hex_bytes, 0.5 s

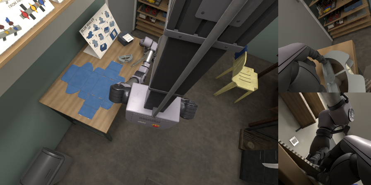R 217 1102 934, -65 7 75, -9 -100 1, 0, tips 16 39 123, 21 53 125, 5 54 125, -11 54 122, -29 50 109. L 163 1085 1002, 0 100 1, 11 1 -99, 55, tips 16 -1 124, 25 -98 126, 5 -43 74, -11 -40 66, -27 -37 60. Base. Camera 1940, 9 90 42, 99 -10 0

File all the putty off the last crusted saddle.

890809802800800800FFF80080080080080080080080680D80080080080080080080080080080080080028D800800800800800800800800800800800800800800800800800800
